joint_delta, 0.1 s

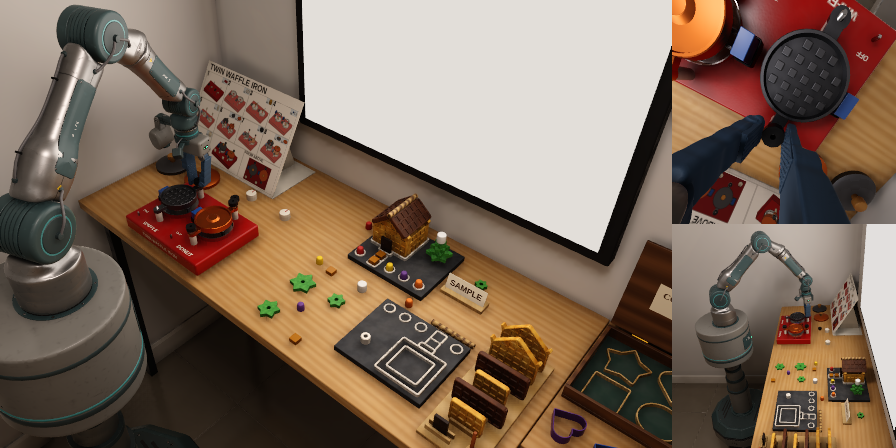R joints -26 41 102 0 37 8, 528 240 102, 0 0 -100, -31 95 0, 26. Torso joints 271. Base. Camera -185 -1105 1139, 53 56 -63, 73 -68 0

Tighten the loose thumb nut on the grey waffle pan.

R500502497500502519486 B500500500
